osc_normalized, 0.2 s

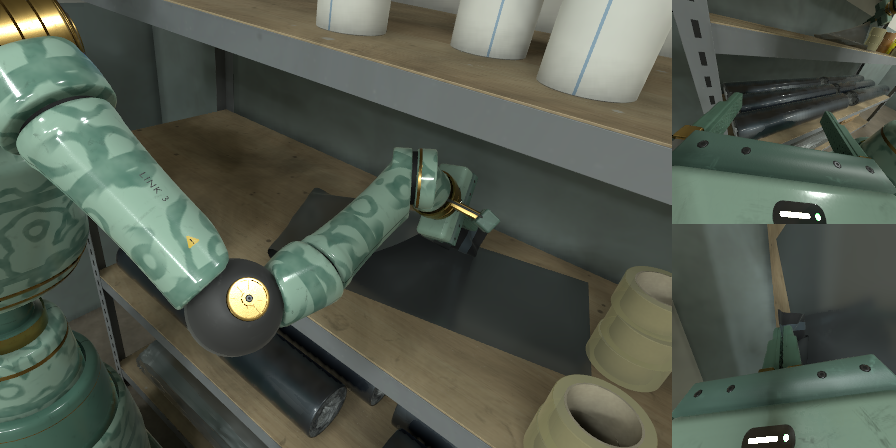R 554 -539 1024, 80 -19 -57, -60 -16 -78, 2. L 157 311 825, 82 -56 -11, -57 -82 -4, 110. Camera -99 -738 1397, 68 50 -54, 64 -76 11

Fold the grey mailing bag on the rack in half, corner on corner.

[-0.019, -0.056, 0.009, -0.009, 0.016, -0.015, 1.00, 0.000, 0.000, 0.000, 0.000, 0.000, 0.000, -1.00]
